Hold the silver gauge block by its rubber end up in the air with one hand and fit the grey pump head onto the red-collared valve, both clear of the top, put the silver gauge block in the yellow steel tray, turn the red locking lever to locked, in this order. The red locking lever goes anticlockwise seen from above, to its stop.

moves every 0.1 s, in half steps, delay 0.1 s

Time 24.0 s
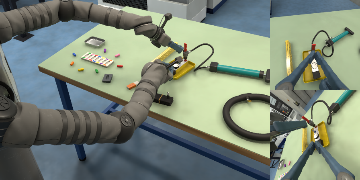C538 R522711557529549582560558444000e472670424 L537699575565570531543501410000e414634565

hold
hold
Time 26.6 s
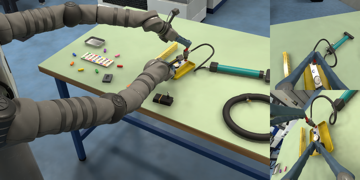C538 R524715565530550581559556443000e466664440 L547698584568567529538501407000e422637557

L516520515
L513522513
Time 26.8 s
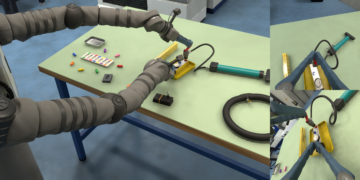C538 R524715565530550581559556443000e466664440 L549699585568567529538501407000e424638554

L509522508
L506514506
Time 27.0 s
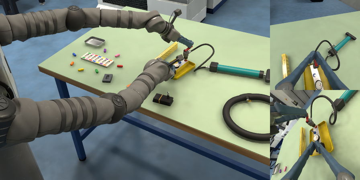C538 R524715565530550581559556443000e466664440 L550701586568567529538501407000e426639551

L503506503
L501492501
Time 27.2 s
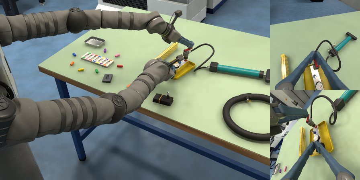C538 R524715565530550581559556443000e466664440 L551702587569567529538501407000e427640549

L501476501
L501462501
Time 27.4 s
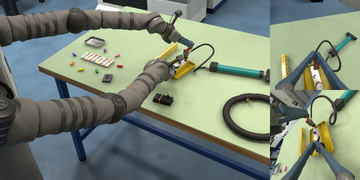C538 R524715565530550581559557443000e466664440 L551702587568567529538501407000e427640549

L500458503
L500470500
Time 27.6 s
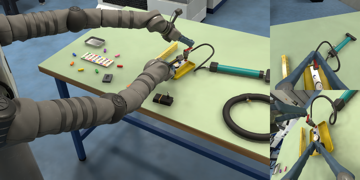C538 R524715565530550581559556443000e466664440 L551699587568567529538501408000e426639550

L500484500
hold
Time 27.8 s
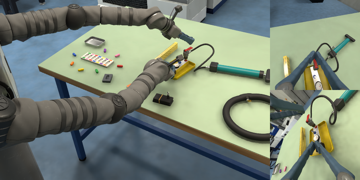C538 R524715565530550581559556443000e466664440 L551696587568567529538502408000e426637552

hold
hold
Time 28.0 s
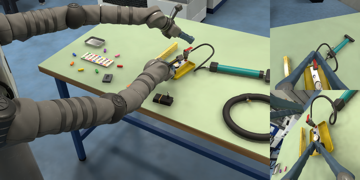C538 R524715565530550581559557443000e466664440 L551695587568567529538502407000e426636552

R500500497 L500490500
R499488496499502501538 L500478500500500500538
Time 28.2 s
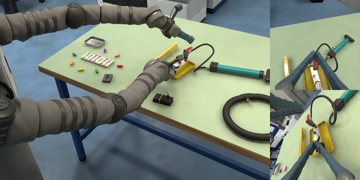C538 R524715565530551581559557443000e466664440 L551695587568567529538502408000e426636552

R496466490 L494454497
R494440483500500500540e532506453 L486436495500500500540
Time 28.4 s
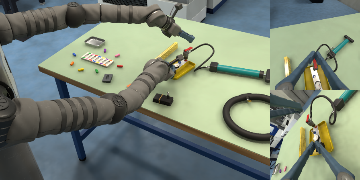C538 R524715564530551580559556442000e467664440 L551693587568567529538502408000e425635552

R490428468500500500540 L473422488500500500540
R484428456500500500540 L462422485500500500540
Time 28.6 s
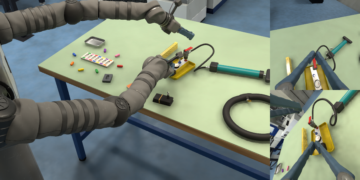C538 R524710563530551580559556442003e469664436 L550688587569567529538502408013e424633555

R484442454500500500540 L462434482500500500534
R485458461500500500521 L466452486
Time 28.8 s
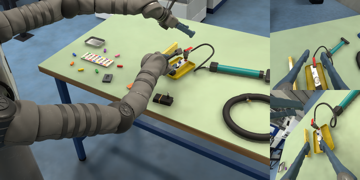C538 R522704559531551580559556442048e472665430 L547681585569566530538502408048e420628560

R490476476 L479474490
hold
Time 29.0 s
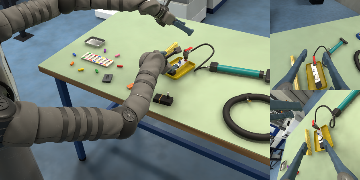C538 R521701556531551580559556442060e475666425 L544677584569566530538502408060e417625564

hold
hold
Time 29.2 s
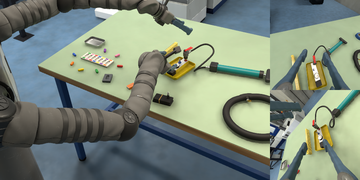C538 R521700555531551580559556442060e476666423 L543676584569566530538502408060e415624565

hold
L500498500
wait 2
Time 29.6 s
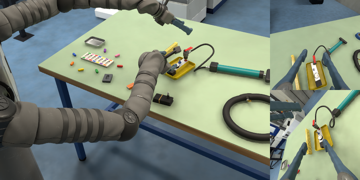C538 R521700555530551580559556442060e476666423 L543676584569567530538502408060e415624565

hold
hold
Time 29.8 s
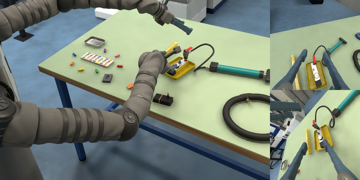C538 R521700555530551580559556442060e476666423 L543676584568567530538502408060e415624565

hold
hold
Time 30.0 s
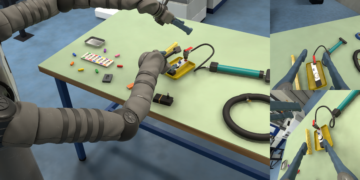C538 R521700555530551580559556442060e476666423 L543676584568567529538502408060e415624565

hold
hold
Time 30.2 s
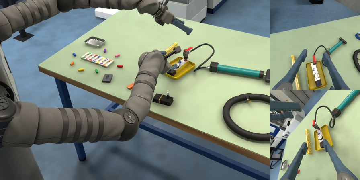C538 R521700555530551580559556442060e476666423 L543676584569567529538502408060e415624565

hold
hold
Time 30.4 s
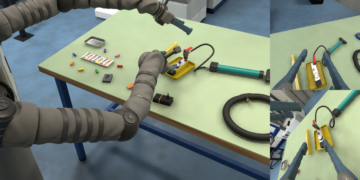C538 R521700555530551580559556442060e476666423 L543676584569567529538502408060e415624565

done
